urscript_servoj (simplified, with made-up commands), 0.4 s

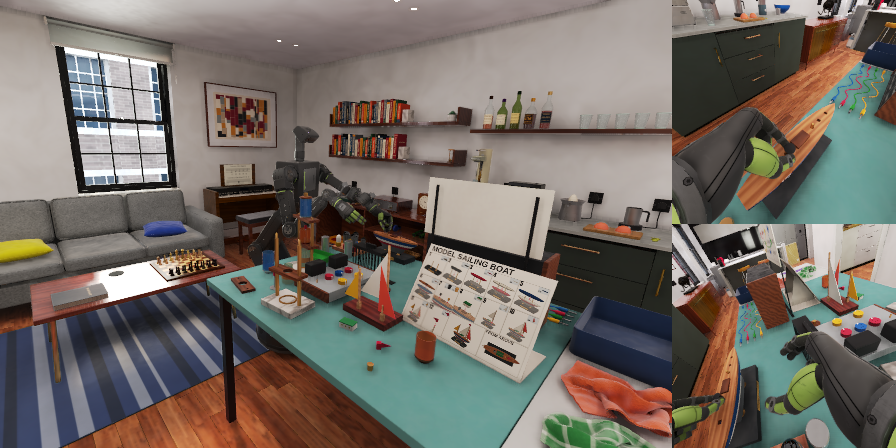R joints 18 15 -5 126 0 -84 83, 563 -232 1009, 63 45 -63, 57 -82 -2, 71, tips 15 4 124, 24 90 125, 7 90 126, -10 40 66, -21 39 60. L joints 64 1 -70 69 15 -70 115, 672 -87 937, 34 -51 -79, -82 -58 2, 3, tips 15 -34 124, 16 -58 125, 6 -45 63, -10 -43 56, -22 -42 51. Torso joints 443. Base. Camera 1118 -1850 1404, -38 89 -24, 91 40 3
right: servoj([0.3145, 0.2584, -0.0883, 2.1984, -0.0022, -1.4721, 1.4507])
right: rq_move(67)
right: set_thumb([0.015, 0.004, 0.124])
right: set_index([0.024, 0.090, 0.125])
right: set_middle([0.007, 0.090, 0.126])
right: set_ring([-0.010, 0.040, 0.066])
right: set_little([-0.021, 0.039, 0.060])
left: servoj([1.1192, 0.0258, -1.2145, 1.2053, 0.2597, -1.2185, 2.0023])
left: rq_move(247)
left: set_thumb([0.015, -0.034, 0.124])
left: set_index([0.016, -0.058, 0.125])
left: set_middle([0.006, -0.045, 0.063])
left: set_ring([-0.010, -0.043, 0.056])
left: set_little([-0.022, -0.042, 0.051])
set_torso([0.443])
set_base([0.000, 0.000, 0.0000])

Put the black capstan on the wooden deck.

right: set_index([0.024, 0.091, 0.125])
right: set_ring([-0.010, 0.041, 0.066])
right: set_little([-0.022, 0.040, 0.059])
left: servoj([1.1068, 0.0369, -1.2219, 1.2122, 0.2367, -1.2064, 2.0094])
left: rq_move(255)
left: set_thumb([0.017, -0.047, 0.120])
left: set_index([0.018, -0.045, 0.121])
left: set_little([-0.021, -0.042, 0.051])
set_base([0.000, 0.000, 0.0002])
